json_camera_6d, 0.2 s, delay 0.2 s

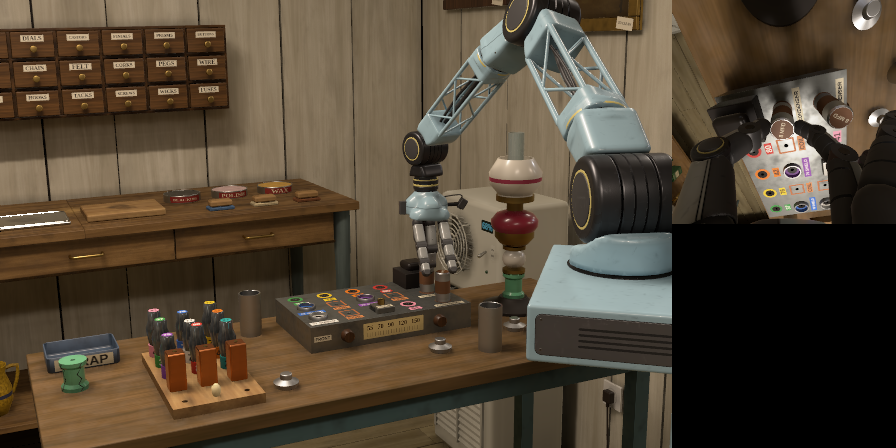R 219 91 2078, 3 98 20, 13 20 -97, 29, tips 0 -30 176, 30 125 157, 0 23 180, -30 121 160. Base. Camera 669, -3 -98 -21
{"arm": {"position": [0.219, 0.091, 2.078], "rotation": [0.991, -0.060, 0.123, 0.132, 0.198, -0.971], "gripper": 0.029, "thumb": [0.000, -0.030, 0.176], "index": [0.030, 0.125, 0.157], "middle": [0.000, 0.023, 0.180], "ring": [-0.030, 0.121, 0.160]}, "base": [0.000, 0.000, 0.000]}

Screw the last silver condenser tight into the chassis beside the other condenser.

{"arm": {"position": [0.218, 0.091, 2.079], "rotation": [0.815, 0.096, -0.572, -0.579, 0.186, -0.794], "gripper": 0.014, "thumb": [0.000, -0.020, 0.172], "index": [0.030, 0.125, 0.156], "middle": [0.000, 0.005, 0.175], "ring": [-0.030, 0.126, 0.155]}, "base": [0.000, 0.000, 0.000]}
